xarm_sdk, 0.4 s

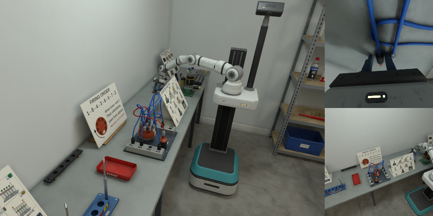R -124 -712 815, 42 -17 -89, 39 92 1, 34. Base. Camera 1935 -61 1716, -86 -24 -45, -30 95 6
arm.set_servo_cartesian([-123.7, -711.6, 815.3, 179.6, 27.0, 157.2])
arm.set_gripper_position(262)
base.move(0.0, 0.0, 0.0)

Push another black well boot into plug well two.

arm.set_servo_cartesian([-122.3, -711.2, 814.1, 179.6, 27.0, 157.1])
arm.set_gripper_position(1)
